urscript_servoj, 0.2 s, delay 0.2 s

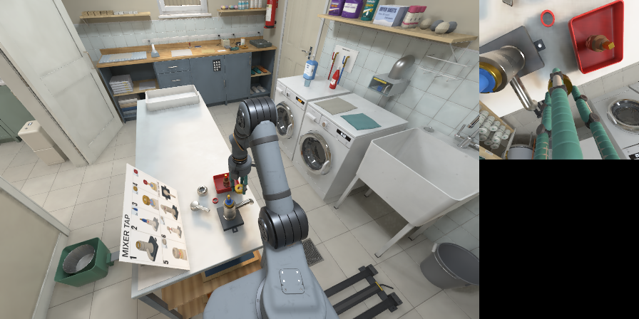R joints 19 -17 39 112 -8 32 -120, 562 -66 953, 1 0 -100, 94 34 1, 48. Torso joints 857. Base. Camera 18 139 1696, 68 -26 -69, -35 -94 0
servoj([0.3384, -0.3001, 0.6785, 1.9614, -0.1472, 0.5654, -2.0951])
rq_move(160)
set_torso([0.857])
set_base([0.000, 0.000, 0.0000])

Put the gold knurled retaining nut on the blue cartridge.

servoj([0.3505, -0.4036, 0.4078, 2.0194, -0.2196, 0.8266, -2.4823])
rq_move(178)
set_base([0.000, 0.000, 0.0001])
